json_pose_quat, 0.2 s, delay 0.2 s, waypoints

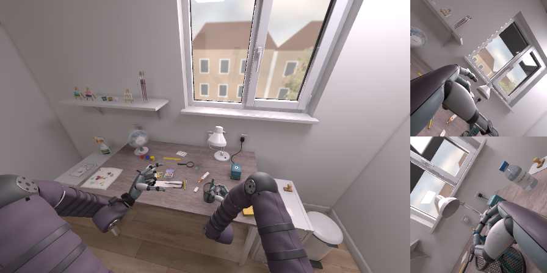R 614 69 133, 70 70 13, 71 -70 -5, 0, tips 17 32 121, 17 49 123, 7 37 67, -9 36 60, -22 35 53. L 469 306 316, 47 -88 9, -85 -48 -23, 82, tips 15 25 137, 15 -109 141, 7 -35 80, -9 -32 70, -22 -32 63. Camera 61 19 814, 84 16 -52, 19 -98 0
{"right": {"position": [0.614, 0.069, 0.133], "rotation": [0.306, -0.615, -0.239, -0.686], "gripper": 0.000, "thumb": [0.017, 0.032, 0.121], "index": [0.017, 0.049, 0.123], "middle": [0.007, 0.037, 0.067], "ring": [-0.009, 0.036, 0.060], "little": [-0.022, 0.035, 0.053]}, "left": {"position": [0.469, 0.306, 0.316], "rotation": [0.304, 0.533, -0.412, 0.674], "gripper": 0.082, "thumb": [0.015, 0.025, 0.137], "index": [0.015, -0.109, 0.141], "middle": [0.007, -0.035, 0.080], "ring": [-0.009, -0.032, 0.070], "little": [-0.022, -0.032, 0.063]}}

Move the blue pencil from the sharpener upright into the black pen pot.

{"right": {"position": [0.612, 0.069, 0.133], "rotation": [0.302, -0.577, -0.240, -0.720], "gripper": 0.001, "thumb": [0.018, 0.036, 0.120], "index": [0.018, 0.046, 0.122], "middle": [0.007, 0.036, 0.068], "little": [-0.022, 0.034, 0.054]}, "left": {"position": [0.469, 0.305, 0.316], "rotation": [0.303, 0.532, -0.412, 0.674], "thumb": [0.015, 0.024, 0.137], "little": [-0.022, -0.032, 0.062]}}
